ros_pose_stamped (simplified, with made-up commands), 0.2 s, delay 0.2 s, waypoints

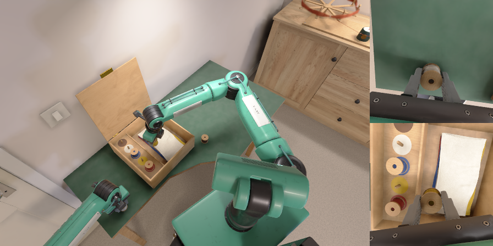R 548 30 149, 14 9 -99, 53 -85 0, 36. L 404 295 26, 1 0 -100, 25 -97 0, 36. Base. Camera 29 182 1019, 48 -31 -82, -57 -82 -2
right_pose: {position: {x: 0.5481, y: 0.0298, z: 0.1491}, orientation: {x: -0.958, y: -0.276, z: -0.079, w: 0.024}}
right_gripper: {position: 0.0362}
left_pose: {position: {x: 0.4037, y: 0.2955, z: 0.0258}, orientation: {x: 0.992, y: 0.124, z: 0.003, w: 0.002}}
left_gripper: {position: 0.0362}
base: {forward: 0.0000, left: 0.0000, turn_left: 0.000}

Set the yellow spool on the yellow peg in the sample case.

right_pose: {position: {x: 0.5321, y: 0.0945, z: 0.1461}, orientation: {x: -0.983, y: -0.160, z: -0.083, w: 0.013}}
right_gripper: {position: 0.0306}
left_pose: {position: {x: 0.4040, y: 0.2953, z: 0.0264}, orientation: {x: 0.992, y: 0.125, z: 0.000, w: 0.000}}
left_gripper: {position: 0.0308}
base: {forward: -0.0004, left: 0.0004, turn_left: 0.001}
